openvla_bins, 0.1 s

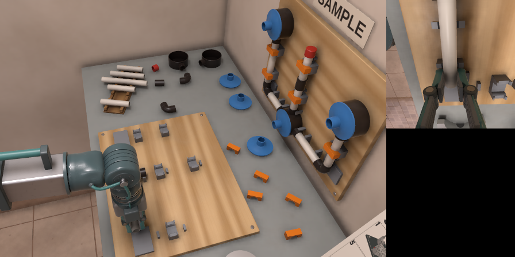R -143 236 839, 0 71 71, 96 -20 20, 18. Base. Camera 1662, 1 -69 -72

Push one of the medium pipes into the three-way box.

128 128 128 128 128 128 88 128 128 128
